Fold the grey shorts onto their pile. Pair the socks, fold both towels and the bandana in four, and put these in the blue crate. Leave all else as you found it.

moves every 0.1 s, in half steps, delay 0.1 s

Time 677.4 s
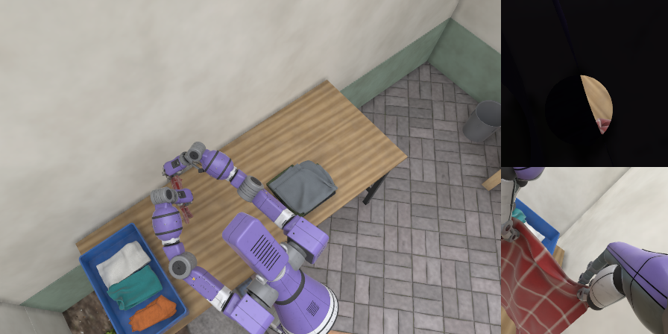C565 R377909436470595508413475458000t516545622i522557626m503554625r488549622e471892411 L392909401470595508412476459000t515455622i524444625m504445624r487449621e404882326

hold
hold
hold
B500502500
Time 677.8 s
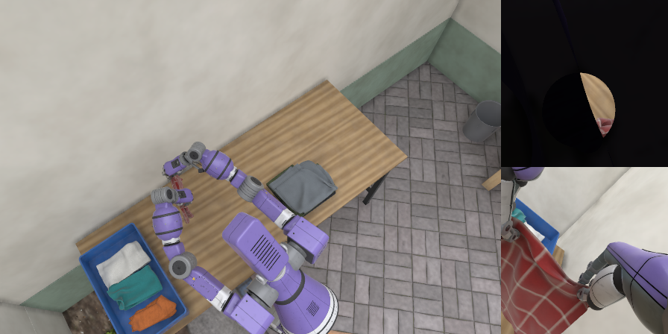C565 R376909436469595508413475458000t516545622i522557626m503554625r488549622e471891411 L392909401469595508413475459000t515455622i524444625m504445624r487449621e404882326

B502506502
B504512504
L496500498502500499500 B505517506
B507523508
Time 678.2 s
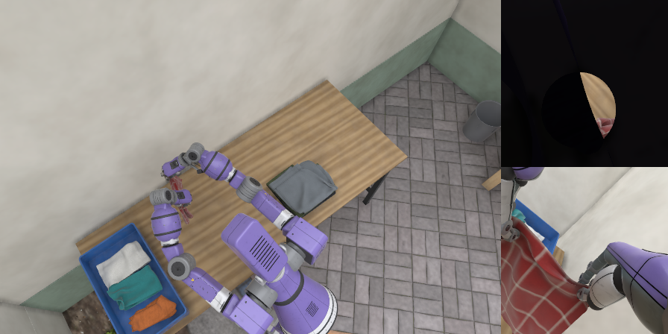C565 R374909434469595508413475458000t516545622i522557626m503554625r488549622e468892409 L390909399469595508413475458000t515455622i524444625m504445624r487449621e402882324

B508527509
B509531510
B510534512
B511536513
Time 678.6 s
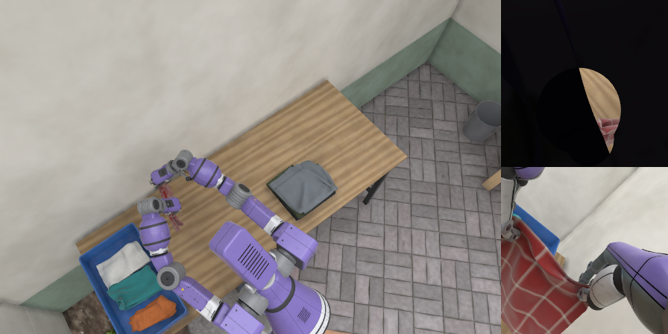C565 R361909424469595507414475455000t516545622i522557626m503554625r488549622e456892401 L378909389469595508414475456000t515455622i524444625m504445624r487449621e392882314

B511537513
B511535512
B510533511
B510532511
